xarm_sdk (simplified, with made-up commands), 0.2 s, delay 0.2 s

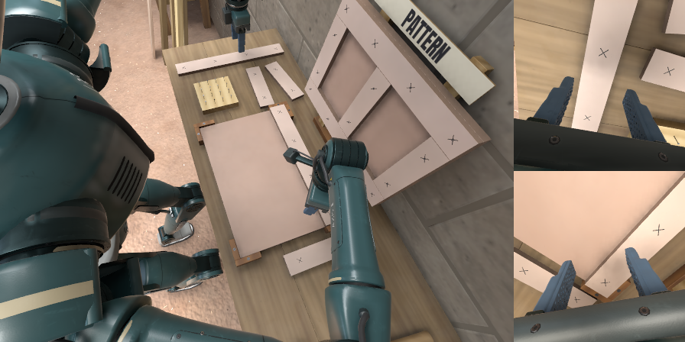R 472 -130 83, 0 1 -100, 62 79 1, 61. L 476 472 73, 0 0 -100, 0 -100 0, 61. Base. Camera 252 -264 646, 19 39 -90, 94 -34 5
right.set_servo_cartesian([472.2, -130.0, 83.1, 179.5, -0.2, 141.9])
right.set_gripper_position(475)
left.set_servo_cartesian([475.9, 471.7, 72.5, 179.8, 0.1, 0.2])
left.set_gripper_position(468)
base.move(0.0, 0.0, 0.0)

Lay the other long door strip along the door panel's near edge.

right.set_servo_cartesian([451.7, -198.5, 83.2, 179.6, -0.1, 165.6])
left.set_servo_cartesian([476.0, 471.3, 72.9, 179.9, 0.1, 0.2])
base.move(0.0, -0.1, 0.0)
